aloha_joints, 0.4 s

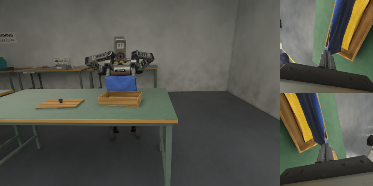R joints 117 16 -94 74 -102 89 -19, 594 -88 1022, 58 -16 -80, 77 -21 61, 2. L joints 122 22 -111 62 -75 63 -66, 654 125 1022, 59 -16 -79, -77 21 -61, 2. Torso joints 243. Base. Camera 1868 73 1230, -96 8 -28, 9 100 -3
[2.131, 0.379, -1.934, 1.083, -1.305, 1.093, -1.150, 0.02, 2.041, 0.283, -1.642, 1.284, -1.773, 1.550, -0.332, 0.02, 0.243, 0.000, 0.000, 0.000]

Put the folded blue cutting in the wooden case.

[2.103, 0.391, -1.953, 1.117, -1.381, 0.965, -1.101, 0.00, 2.022, 0.290, -1.684, 1.314, -1.874, 1.481, -0.293, 0.00, 0.243, 0.000, 0.000, 0.000]
